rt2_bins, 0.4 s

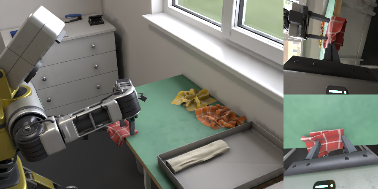R 443 38 16, 0 0 -100, 16 -99 -1, 68. L 365 106 2, 91 -38 -16, -15 6 -99, 3. Base. Camera 20 -1078 875, 35 79 -50, 90 -44 -5

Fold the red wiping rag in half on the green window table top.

0 138 128 128 128 128 128 97 136 124 134 132 133 128 248 128 128 128
